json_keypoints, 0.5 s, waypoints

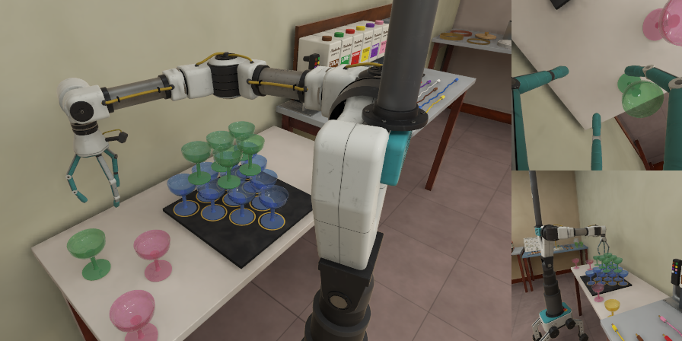R 691 -1 174, -1 0 -100, -26 97 0, 99, tips 0 -56 200, 48 28 200, -48 28 200. Base. Camera -44 501 771, 38 -74 -55, -89 -46 0
{"arm": {"points": [692.3, -1.1, 294.4, 706.1, -58.6, 174.4, 675.7, 55.9, 174.5], "thumb": [0.0, -55.7, 199.6], "index": [48.1, 27.7, 199.9], "middle": [-48.5, 27.7, 199.7]}, "base": [0.0, 0.0, 0.000]}

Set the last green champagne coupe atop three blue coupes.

{"arm": {"points": [692.8, -0.9, 279.4, 707.6, -58.2, 159.4, 677.3, 56.5, 159.5], "thumb": [0.0, -55.9, 199.6], "index": [48.6, 28.2, 199.9], "middle": [-48.7, 27.9, 199.7]}, "base": [0.0, 0.2, 0.000]}
